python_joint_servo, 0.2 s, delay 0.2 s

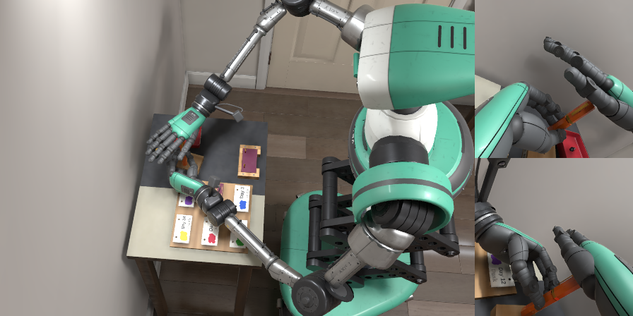R joints 103 41 -124 94 71 9 17, 587 -32 782, 26 39 -88, 50 72 48, 30, tips 56 103 74, 27 143 97, 4 153 102, -17 145 98, -40 123 85. L joints 35 28 -52 87 28 0 92, 577 -41 765, 17 -97 -18, -99 -17 -1, 10, tips 16 -32 125, 25 -58 126, 6 -57 126, -10 -43 57, -21 -39 53. Torso joints 181. Base. Camera 381 687 1988, 3 -52 -85, -99 -11 4
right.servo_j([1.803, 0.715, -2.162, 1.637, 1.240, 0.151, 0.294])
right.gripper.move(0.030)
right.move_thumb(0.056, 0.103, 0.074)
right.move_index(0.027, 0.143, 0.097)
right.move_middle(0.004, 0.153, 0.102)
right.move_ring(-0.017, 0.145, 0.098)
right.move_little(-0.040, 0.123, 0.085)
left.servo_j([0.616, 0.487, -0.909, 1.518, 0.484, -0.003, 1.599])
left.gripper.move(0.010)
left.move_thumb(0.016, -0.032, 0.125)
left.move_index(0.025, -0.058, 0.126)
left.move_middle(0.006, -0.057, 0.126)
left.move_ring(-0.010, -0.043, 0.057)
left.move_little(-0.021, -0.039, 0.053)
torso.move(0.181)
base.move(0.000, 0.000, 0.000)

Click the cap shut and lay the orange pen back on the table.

right.servo_j([1.773, 0.705, -2.156, 1.613, 1.235, 0.164, 0.284])
right.move_thumb(0.056, 0.103, 0.075)
right.move_middle(0.004, 0.152, 0.103)
left.gripper.move(0.000)
left.move_thumb(0.018, -0.054, 0.118)
left.move_index(0.022, -0.047, 0.122)
left.move_middle(0.005, -0.046, 0.120)
left.move_ring(-0.011, -0.043, 0.056)
left.move_little(-0.021, -0.040, 0.053)
